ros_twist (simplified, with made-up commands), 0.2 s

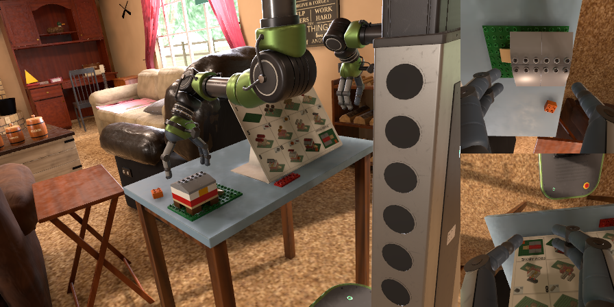R 221 -280 197, 0 0 -100, 0 100 0, 42, tips 0 -30 145, 12 30 146, -12 29 147. L 419 273 119, 0 0 -100, 7 100 0, 104, tips 0 62 146, 12 -61 147, -12 -59 147. Base. Camera -386 738 462, 74 -58 -33, -64 -75 -13

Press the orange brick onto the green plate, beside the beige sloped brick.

right_twist: {linear: {x: 0.000, y: 0.000, z: 0.000}, angular: {x: 0.00, y: 0.00, z: 0.00}}
right_gripper: {position: 0.043}
right_thumb: {thumb_x: 0.000, thumb_y: 0.000, thumb_z: 0.000}
right_index: {index_x: 0.000, index_y: 0.000, index_z: 0.000}
right_middle: {middle_x: 0.000, middle_y: 0.000, middle_z: 0.000}
left_twist: {linear: {x: 0.269, y: 0.088, z: -0.021}, angular: {x: -0.01, y: 0.01, z: -0.43}}
left_gripper: {position: 0.084}
left_thumb: {thumb_x: 0.000, thumb_y: -0.036, thumb_z: 0.000}
left_index: {index_x: 0.000, index_y: 0.032, index_z: 0.000}
left_middle: {middle_x: 0.000, middle_y: 0.037, middle_z: 0.000}
cmd_vel: {linear: {x: 0.000, y: 0.000}, angular: {z: 0.00}}
